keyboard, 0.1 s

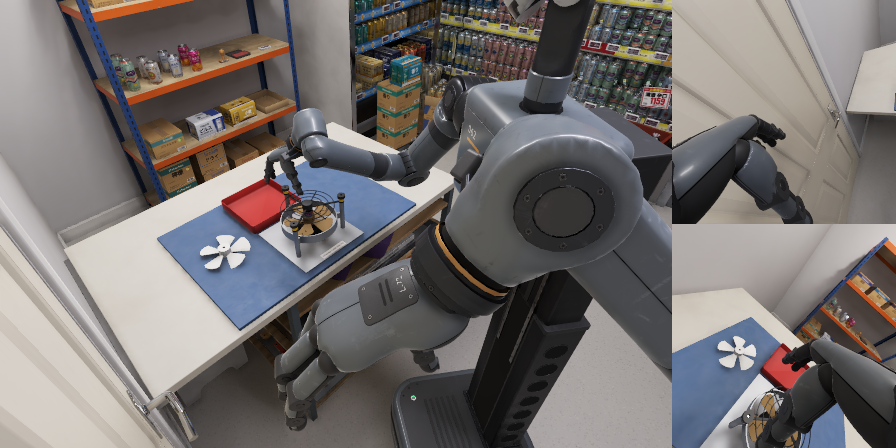R -176 633 923, -1 100 0, -76 -1 64, 96, tips 17 -11 122, 29 105 124, 6 105 125, -13 40 67. L 7 331 188, 0 100 0, 99 0 13, 96, tips 17 13 122, 29 -106 123, 6 -107 125, -18 -107 121. Base. Camera 946, -3 65 76, 100 5 0

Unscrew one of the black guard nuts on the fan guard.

R> f10 e3 x18 thumb 0 3 0 index 0 -4 0 middle 0 -4 0
